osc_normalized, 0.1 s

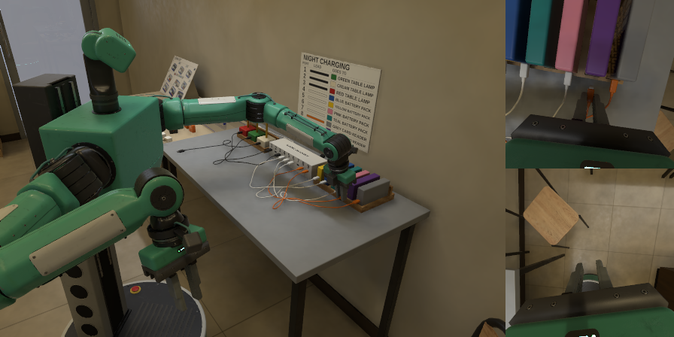R 427 -486 216, 21 -14 -97, -57 -82 0, 25. L 772 200 52, 20 17 -97, 66 -75 0, 12. Base. Camera 604 -952 723, -12 88 -45, 99 13 1

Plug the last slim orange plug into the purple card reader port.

[0.000, 0.000, 0.000, 0.000, 0.000, 0.000, 0.55, 0.021, 0.027, -0.011, 0.000, 0.000, 0.000, 1.00, 0.000, 0.000, 0.000]
